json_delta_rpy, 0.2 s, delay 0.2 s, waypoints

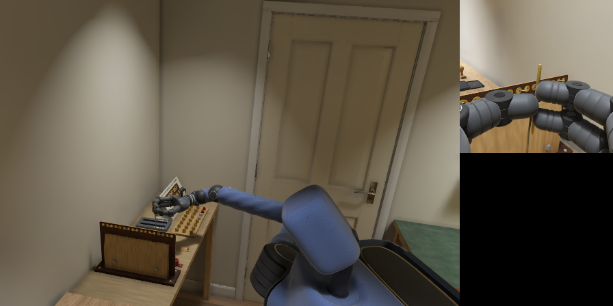R 376 -957 269, 91 42 0, 42 -91 2, 0, tips 0 -9 158, 15 9 160, -15 8 160. Base. Camera 442 475 1073, -26 -91 -33, -97 25 7

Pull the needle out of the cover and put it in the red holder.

{"arm": {"position": {"x": -52.3, "y": 41.4, "z": -97.3}, "rotation": {"roll": 0.1, "pitch": 0.2, "yaw": 0.3}, "thumb": {"thumb_x": 0.0, "thumb_y": 2.0, "thumb_z": -1.6}, "index": {"index_x": 0.0, "index_y": -2.9, "index_z": -1.9}, "middle": {"middle_x": 0.0, "middle_y": -1.9, "middle_z": -0.9}}, "base": {"forward": 0.1, "left": 0.0, "turn_left": 0.1}}
